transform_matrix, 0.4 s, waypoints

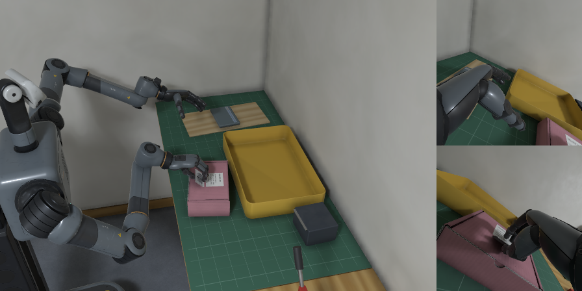R 581 76 858, 45 -13 -88, 86 -21 47, 14, tips 16 31 123, 25 61 125, 6 61 124, -14 60 120. L 641 373 959, 38 -76 -53, -89 -46 1, 96, tips 16 11 122, 29 -105 124, 6 -105 125, -18 -104 121. Base. Camera 266 -1124 1912, 25 77 -59, 95 -31 0
right matrix: 0.250 0.857 0.450 0.581 0.968 -0.215 -0.128 0.076 -0.013 0.468 -0.884 0.858; gripper: 0.014; thumb: 0.016 0.031 0.123; index: 0.025 0.061 0.125; middle: 0.006 0.061 0.124; ring: -0.014 0.060 0.120
left matrix: 0.249 -0.889 0.384 0.641 -0.466 -0.458 -0.757 0.373 0.849 0.010 -0.528 0.959; gripper: 0.096; thumb: 0.016 0.011 0.122; index: 0.029 -0.105 0.124; middle: 0.006 -0.105 0.125; ring: -0.018 -0.104 0.121
base: 0.000 0.000 0.000

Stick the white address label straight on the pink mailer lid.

right matrix: 0.272 0.935 0.227 0.589 0.962 -0.262 -0.071 0.073 -0.007 0.238 -0.971 0.856; gripper: 0.039; thumb: 0.017 0.013 0.123; index: 0.026 0.072 0.125; middle: 0.006 0.072 0.124; ring: -0.015 0.073 0.120
left matrix: 0.243 -0.891 0.385 0.641 -0.471 -0.455 -0.756 0.372 0.848 0.002 -0.530 0.959; thumb: 0.017 0.011 0.122; ring: -0.017 -0.105 0.121
